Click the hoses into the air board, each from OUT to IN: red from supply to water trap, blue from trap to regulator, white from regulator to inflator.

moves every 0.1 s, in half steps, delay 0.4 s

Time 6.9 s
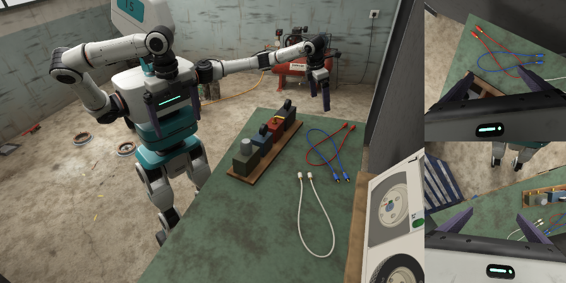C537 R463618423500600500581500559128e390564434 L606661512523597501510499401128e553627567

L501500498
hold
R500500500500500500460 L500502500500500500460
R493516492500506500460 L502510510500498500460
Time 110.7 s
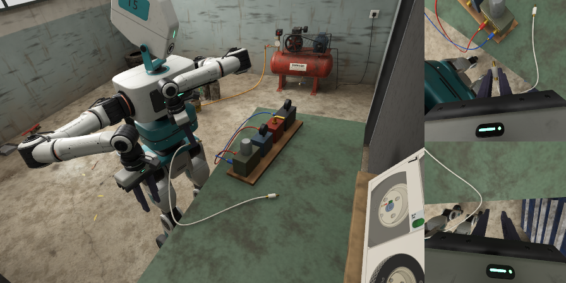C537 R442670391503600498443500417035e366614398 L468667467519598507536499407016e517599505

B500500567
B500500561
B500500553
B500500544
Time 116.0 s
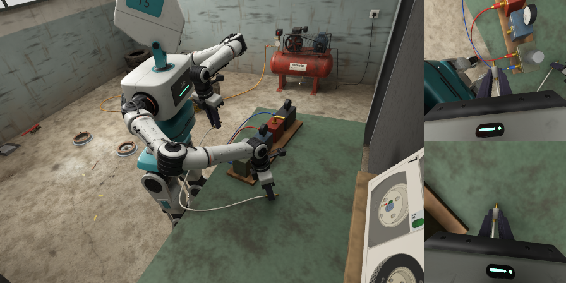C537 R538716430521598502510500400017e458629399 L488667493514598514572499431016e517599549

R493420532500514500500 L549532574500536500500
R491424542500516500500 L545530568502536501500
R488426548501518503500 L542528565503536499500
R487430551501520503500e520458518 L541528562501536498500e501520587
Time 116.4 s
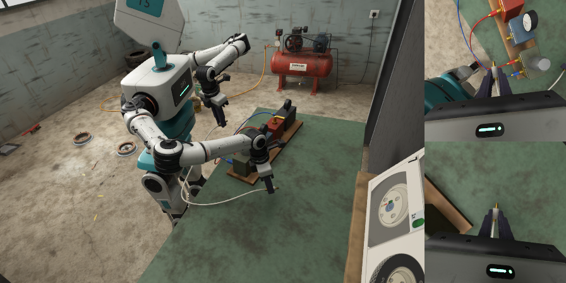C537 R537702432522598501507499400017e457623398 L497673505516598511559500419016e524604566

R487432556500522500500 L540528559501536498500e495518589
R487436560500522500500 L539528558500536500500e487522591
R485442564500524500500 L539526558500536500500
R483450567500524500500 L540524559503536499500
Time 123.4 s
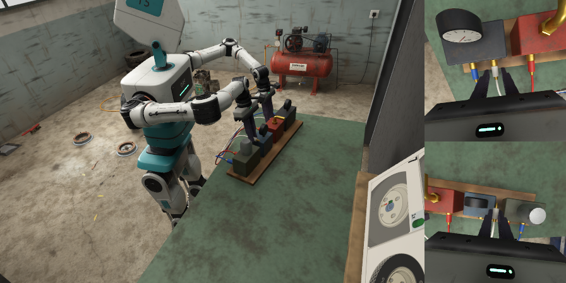C537 R526688494517598487441500420017e485609435 L557703555516598488441500419034e510625629

R464556567502498501500 L513440455491500487500
R473556560 L521456446492500489500
R493556537 L529484449493500492500
R514552511 L531508459495500493500e523498471
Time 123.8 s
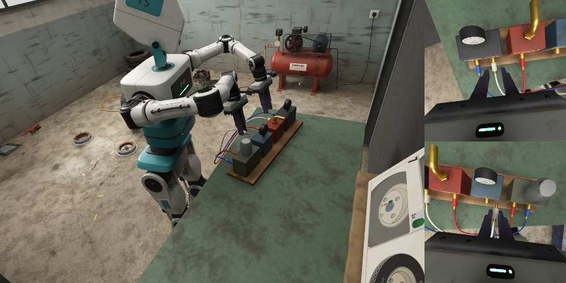C537 R515690508518598487441500420017e489610446 L555687554522596484441500419034e506621632

R526538492 L527520471e518498477
R525524485 L519520483
R516510490 L510512494
hold
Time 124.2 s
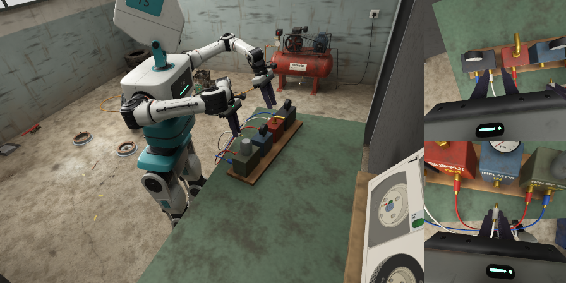C537 R512702518517598487441500419017e492617455 L560680544529593478441500419034e511619626

L500500500
hold
hold
R508500493499500502500 L500510500500498500500
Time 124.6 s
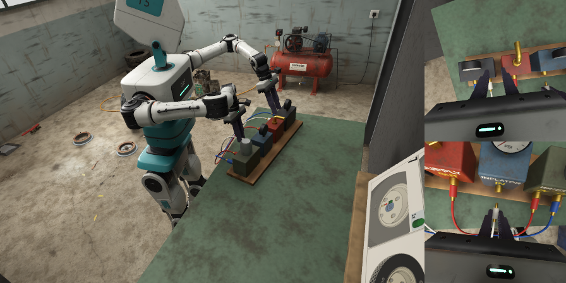C537 R516707516517598488441501419017e492619453 L563684540530593478441500419034e513619624

R520500485500500504500 L503520499
R525502481 L503524499
R521502484 L503522499
R517500488 L500518500
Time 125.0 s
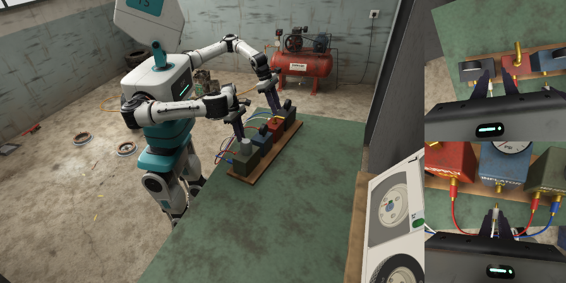C537 R516707516517598488441500419017e492619453 L563684540530593478441500419034e513620624

R513500491 L500518500
R511500492 L500518500
R511500492 L499522502
R511502492498500499500 L499524502
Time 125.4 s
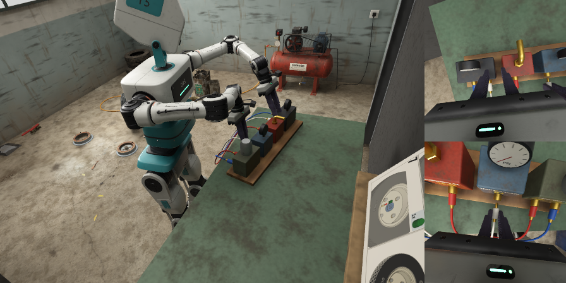C537 R521707512515598488441499419017e492620451 L564688540530593478441500419034e513621624

hold
hold
R513500491 L496530503
R517500488497500496500 L496534505
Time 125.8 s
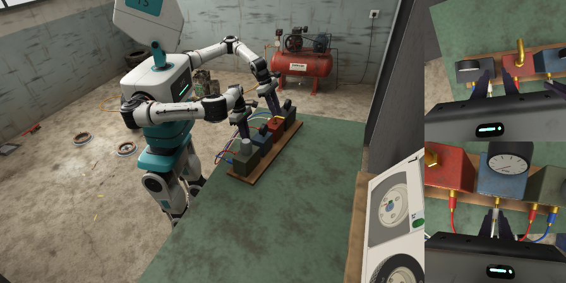C537 R522707512515598489442500419017e491620450 L564689540532592478442501419034e513622624

R523502484 L493536505
R523500484497502496500 L492538507
R525500481495502496500 L490540506
R527502480
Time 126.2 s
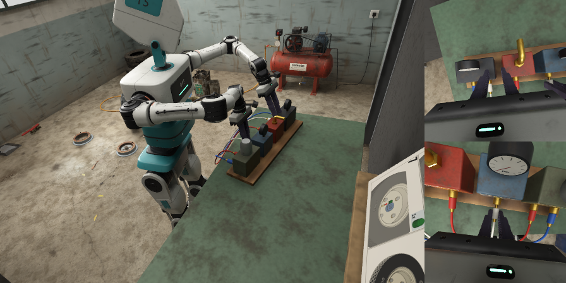C537 R523707511516598488442500419017e491620450 L564689540532592478442501419034e513622624

L489540508503500508500
hold
hold
R511500490498502499500 L493536505
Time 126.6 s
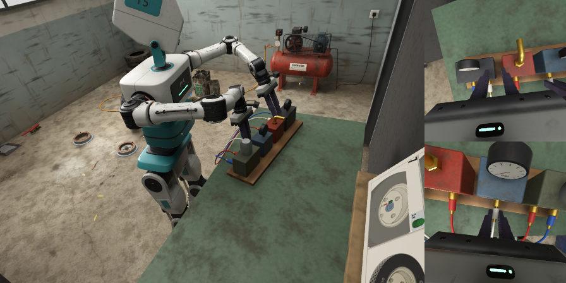C537 R523707511516598489442500418017e491620449 L564689540534591477442501419034e513622625

R504500497500502500500 L496532503
R500500500 L497524501
R496500503 L499518502
L500516500
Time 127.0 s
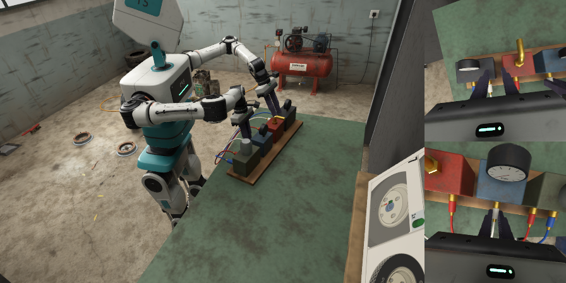C537 R524707510516598488442500419017e491620449 L564689540534591476442501419034e513622625

hold
hold
R502500501500500500500
hold
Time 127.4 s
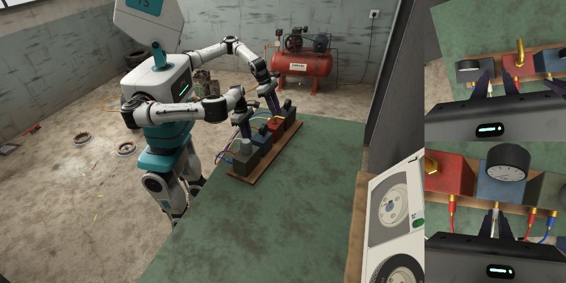C537 R524707510517598488441500419017e491620449 L564689540532592478442501419034e513622624

hold
hold
R500500500500500500518
hold
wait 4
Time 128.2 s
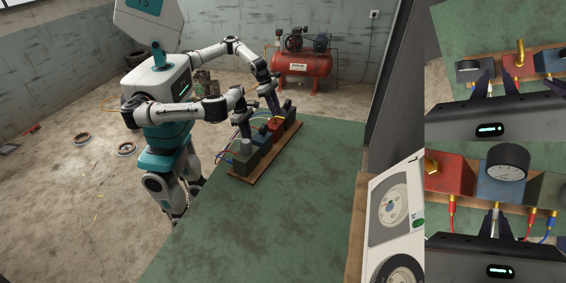C537 R524707510517598488441500419017e491620449 L564689540532592478442501419034e513622624

L493506505
L480486515499500502500
L463462527498500499500
L452444539
R495490502 L447446550
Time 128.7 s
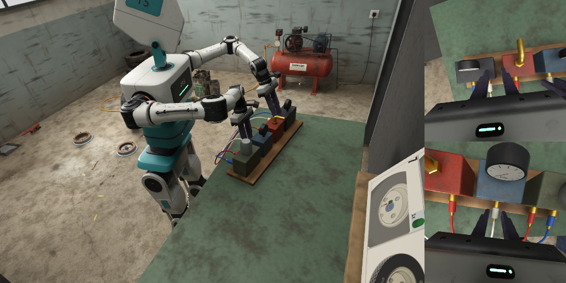C537 R524707510517598488441500419035e491620449 L564689540532592478442501419034e513622624

R491468505 L447450555
R487442509 L447452555
R477424516 L451458552
R466418519 L458466546
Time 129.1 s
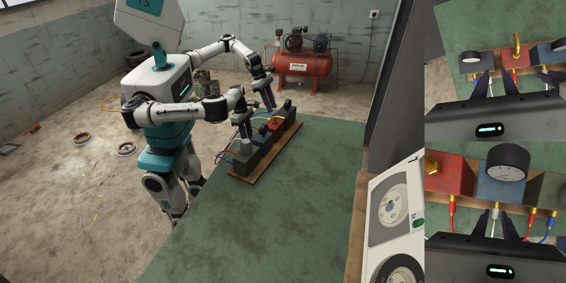C537 R524707510517598488441500419035e491619449 L555680547532592477442500419034e505620634

R455420525 L467472537
R444428529499500502500 L476478526
R433436532 L489490513
R433442532
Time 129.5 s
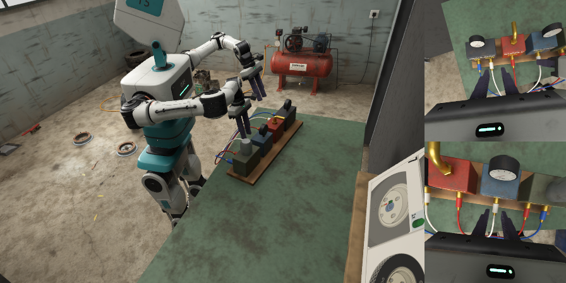C537 R520693513517598488441501419035e490611449 L545670558532592477442500419034e493620643

R439448531
R445456527 L500500500
R455464520
R469474514
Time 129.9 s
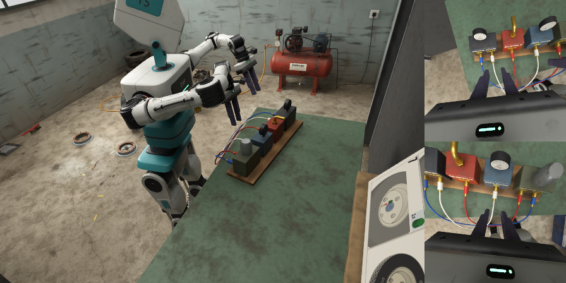C537 R507677519517598488442500419035e489602454 L540667563532592477442500419034e489620646

R483488507
hold
hold
hold
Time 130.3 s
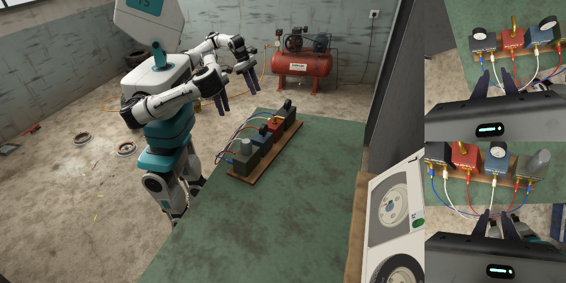C537 R496668525517598488441500419035e487597458 L540667563532592477442500419034e489620646

hold
hold
hold
hold
